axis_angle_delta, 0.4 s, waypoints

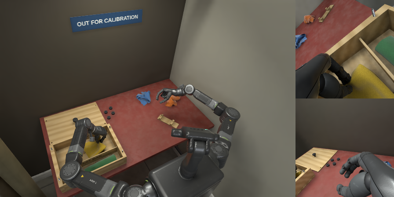R 558 -244 1091, -7 77 -64, 98 16 9, 22, tips 15 28 124, 24 66 125, 6 65 125, -10 40 66, -22 39 60. L 539 209 908, 0 12 -99, -1 99 12, 2, tips 14 -30 125, 24 -46 124, 8 -47 125, -10 -43 56, -22 -42 51. Base. Camera -194 369 2026, 60 -40 -69, -49 -87 9

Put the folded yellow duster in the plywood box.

right position: 0.0 0.0 0.0; gripper: 2.2; thumb: 0.0 0.0 0.0; index: 0.0 0.0 0.0; middle: 0.0 0.0 0.0; ring: 0.0 0.0 0.0; little: 0.0 0.0 -0.1
left position: 0.0 -1.3 -1.5; rotation: -0.85 -0.53 0.01 0.7; gripper: 0.0; thumb: 0.2 -2.2 -0.7; index: -0.4 0.8 -0.3; middle: -0.3 0.9 -0.5; ring: 0.0 0.0 0.0; little: 0.0 0.0 0.0
